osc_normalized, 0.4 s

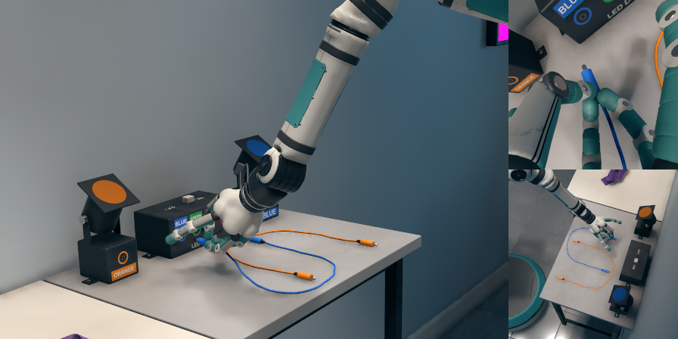R 755 117 915, 71 -22 -66, -63 20 -75, 5, tips 0 -8 143, 89 -29 145, 9 7 144, -9 7 144, -89 -29 145. Base. Camera 81 1408 1399, 40 -89 -23, -92 -40 -3

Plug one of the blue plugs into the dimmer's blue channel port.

[0.180, -0.195, -0.050, -0.001, -0.028, -0.026, 1.00, 0.000, 0.000, 0.000, 0.000, 0.000, 0.000, 0.000, 0.000, 0.000, 0.000, 0.000, 0.000, 0.000, 0.000, 0.000, 0.000, 0.000, 0.000]
